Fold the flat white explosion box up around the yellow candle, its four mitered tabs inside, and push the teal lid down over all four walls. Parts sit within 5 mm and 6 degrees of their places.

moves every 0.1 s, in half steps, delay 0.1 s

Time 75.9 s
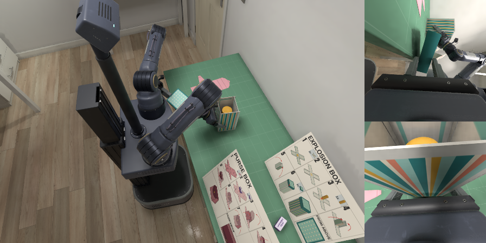C557 R542774428572568512517500401105e513664387 L463778476576510436505401490036e449704537

L495504495487498494497
L493506495487496494497
L491508494491498496500
L491508494494498499497
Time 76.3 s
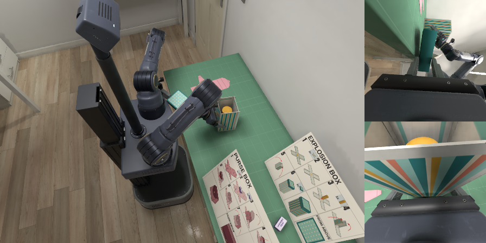C557 R542774428572568512517500401105e513664387 L462780475578501437500400498032e446713538

L491510494
L493510495498500500497
L495508495
L496506497
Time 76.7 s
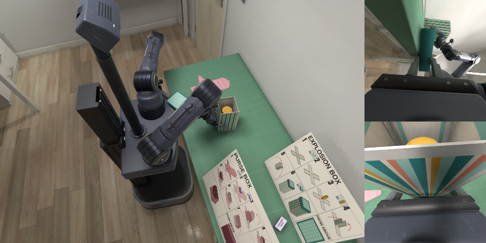C557 R542774428572568512517500401105e513664387 L461782475578500438500400501031e445715538

L498504498502500500500
hold
hold
L498502498502500502515
hold
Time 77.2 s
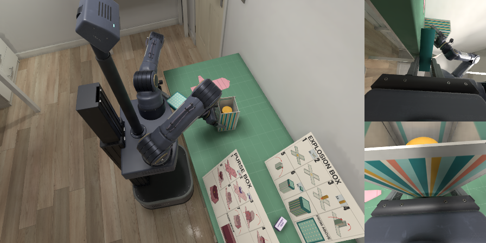C557 R542774428572568512517500401105e513664387 L461783474578499438499400501031e444717538

hold
L500498498502500500500
L498498498502502500500
L499498496500506500500
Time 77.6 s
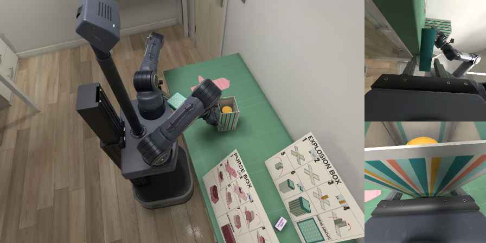C557 R542774428572568512517500401105e513664387 L461783474578500438500400500046e444716538

L497500493500510500500
L499500494500510500500
L499500494500510500500
hold
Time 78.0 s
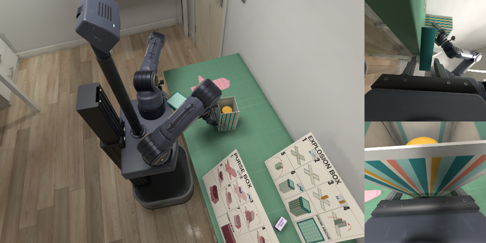C557 R542774428572568512517500401105e513664387 L461783474575500433500400500046e447716538

hold
L498498498502500500497
hold
hold
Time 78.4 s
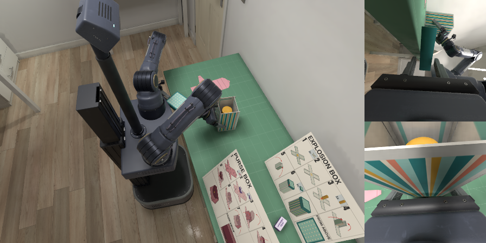C557 R542774428572568512517500401105e513664387 L460783473573500431500400500046e448715538

hold
L498498498500500498497
hold
L498498500500500500497
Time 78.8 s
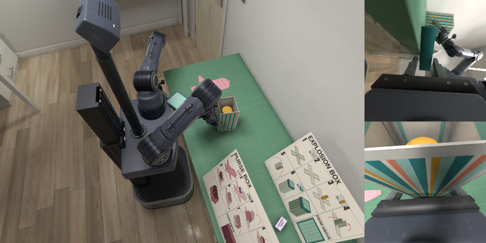C557 R542774428572568512517500401105e513664387 L460783473573500431500400500040e448715538

hold
L498498498500500500497
hold
L498500498500500500497
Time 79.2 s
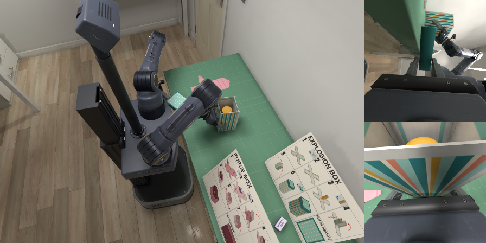C557 R542774428572568512517500401105e513664387 L460783473573500431500400500034e448715538

hold
L498500498500500500497
hold
L500500498500500500497
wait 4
L498500502
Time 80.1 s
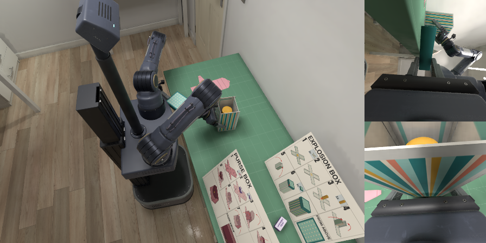C557 R542774428572568512517500401105e513664387 L460783473573500431500400500031e448715538

L496498509
L492498521500498500500e502496500
L488498530500496500500
L486498544500494500500
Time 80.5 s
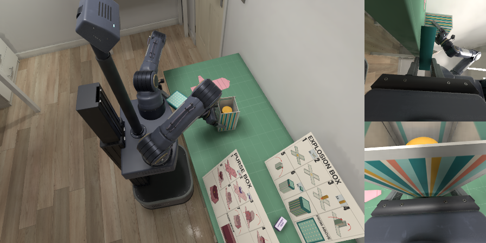C557 R542774428572568512517500401105e513664387 L459783477574500432500400500031e447715538

L483498558500494500500
L479496567500492500500e457480502
L479496571500492500500e435470502
L481488570500492500500e427464499
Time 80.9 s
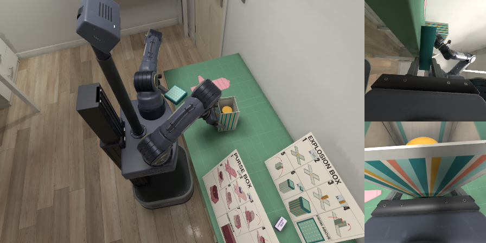C557 R542774428572568512517500401105e513664387 L455782491577500436500400500031e439710538

L486482567500494500500e442462495
L495466552e461456493
L508452534e479442490
L526446515502504500500e504436489
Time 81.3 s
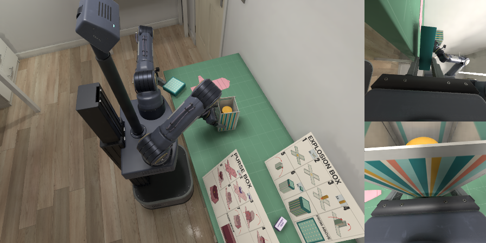C557 R542774428572568512517500401105e513664387 L454777502578500438500400500031e430704538

L543442498502510500500
L560442483502516500500
L570442472502520502500
L576440463502522502500
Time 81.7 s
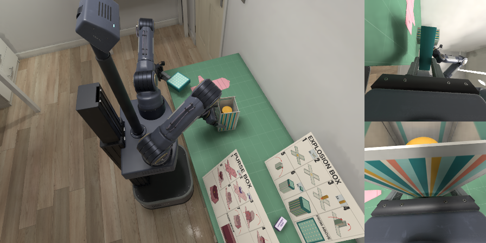C557 R542774428572568512517500401105e513664387 L465766502573502431501400499031e435690535

L572440460502522500500
L569440458502520500500
L568440453502520502500
L566438451502520502500
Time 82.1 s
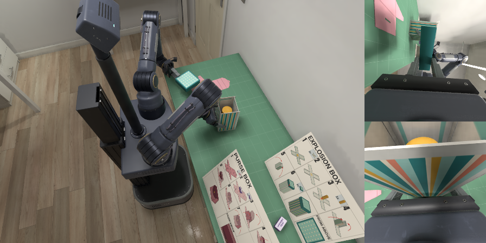C557 R542774428572568512517500401105e513664387 L482752492559504420503400497031e448672526

L566436449502520500500
L562440448502518500500
L563442446502518502500
L565444445502520502500
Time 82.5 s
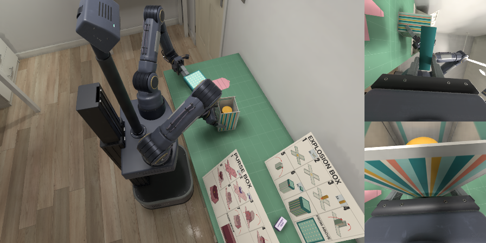C557 R542774428572568512517500401105e513664387 L496739481547506412504400495031e453660516

L567446443502520500500
L568450441502520500500
L568454439502520500500
L570464440502518502500
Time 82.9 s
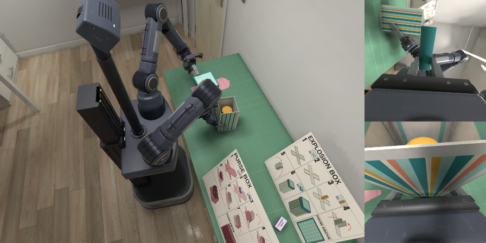C557 R542774428572568512517500401105e513664387 L511728469533508406504400493031e458655509

L570472438502518502500
L573480436502520502500
L573488436502520500500
L569496435502516500500
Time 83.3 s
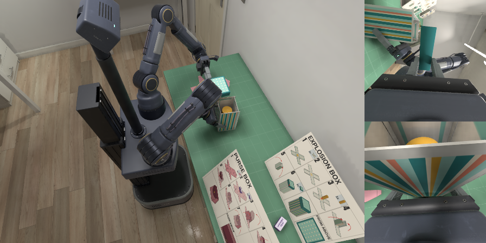C557 R542774428572568512517500401105e513664387 L525724457520509402505400491031e465655506

L563504434504512503500
L550508440504508503500
L536510446504504501500
L522508457504500501500
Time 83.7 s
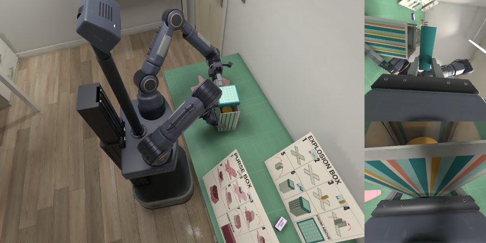C557 R542774428572568512517500401105e513664387 L538726443511512401505401488031e478661503

L514506470
L505502485502500500500
L501500494
hold
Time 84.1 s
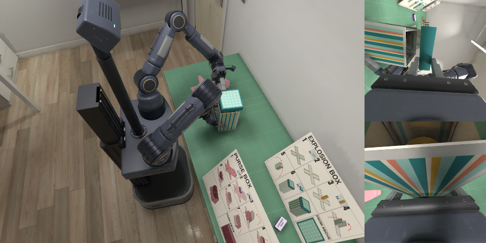C557 R542774428572568512517500401105e513664387 L540727439510513401506401487031e480661501

hold
L498500498
L496506497
L496514497
L497520495502498500500
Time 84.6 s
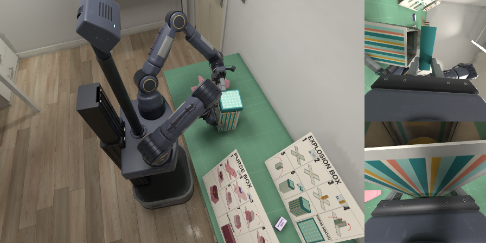C557 R542774428572568512517500401105e513664387 L540728439511514402506401487031e481662502

L495524495502498498500
L494518499
L495512505500498498500
L497510506499498496500
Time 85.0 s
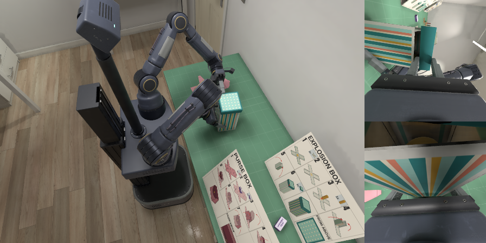C557 R542774428572568512517500401105e513664387 L539732439512514402505401486031e482664503

L495510503497500495500
L498508502497500495500e512510500
L498508500e510508500
L498504498498500498500
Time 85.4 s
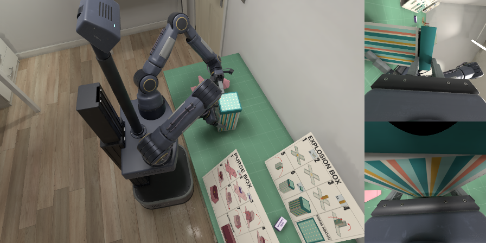C557 R542774428572568512517500401105e513664387 L539734440513512402502401488031e483665504

hold
L498498498500500500500
hold
hold
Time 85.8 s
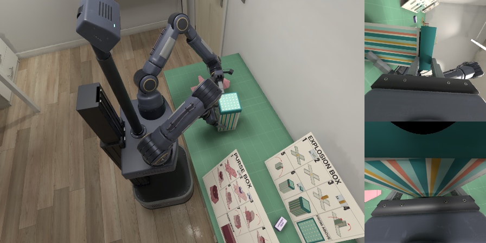C557 R542774428572568512517500401105e513664387 L539735440513511401502401489031e484666504

L498498498
L498500498
L498502498496500499500
L498508498494500499497
L498512500490500498500
L498516498490500498500
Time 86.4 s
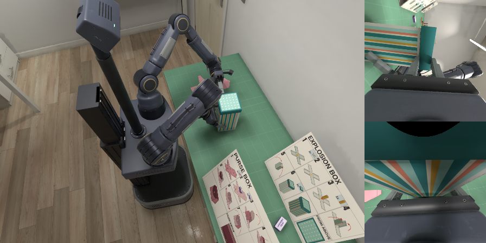C557 R542774428572568512517500401105e513664387 L539735440513509401501400491031e484668505

L498520498490500498500
L498522498492500499500
L499524496
L499520496
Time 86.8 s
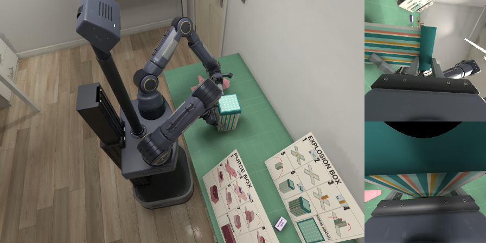C557 R542774428572568512517500401105e513664387 L539740440513501401500400499031e488675508

L499516496
L499508496
hold
hold
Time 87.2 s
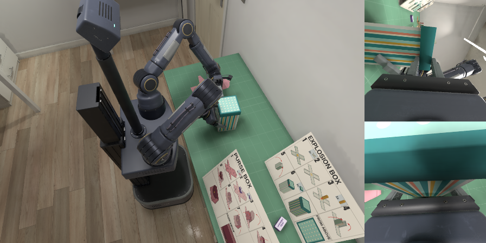C557 R542774428572568512517500401105e513664387 L539743440513501401500400499031e489677508

R498498498500500500505 L499500496502500500515
L499498496
hold
L498498498
L498498502
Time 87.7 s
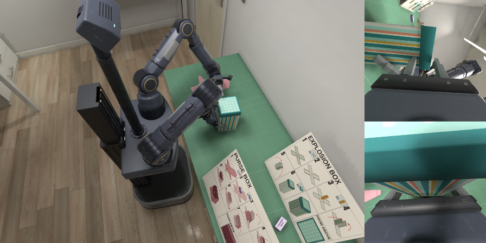C557 R542774428572568512517500401110e513664387 L539743440512501401501400499046e489677508

L497498508
R494496497 L495494517
R487490495 L491490527
R474482495 L487484536
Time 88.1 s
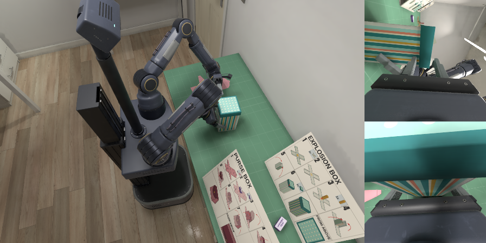C557 R541773428572569512517500401110e513664387 L538742443513502401501400498046e488676508

R465476493 L483480539
R455470492 L480474545
R448466493 L478470543
R447464492 L479470539
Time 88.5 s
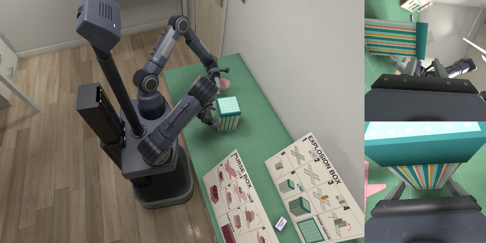C557 R533768427572568512517500401110e509660387 L535738453513502401501400498046e483673510

R447464492 L480476531
R453468491 L486482522
R461474493 L492488513
R473482493 L495494505
